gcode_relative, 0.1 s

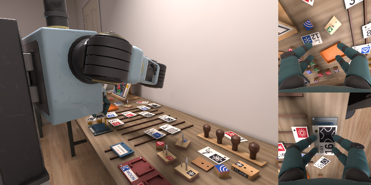R 242 158 91, 0 0 -100, -98 20 0, 38, tips 19 -26 131, 19 27 131, -19 27 131, -19 -27 131. L 542 398 128, 0 0 -100, -57 -82 0, 58, tips 19 37 131, 19 -37 131, -19 -37 131, -19 37 131. Base. Camera -128 -549 357, 66 72 -22, 73 -68 -4

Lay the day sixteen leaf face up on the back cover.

T1 G91 G1 X0.2 Y0.1 Z-2.2 A0.0 B0.0 C0.0 S22.6
T2 G91 G1 X0.0 Y0.0 Z0.0 A0.0 B0.0 C0.0 S58.4
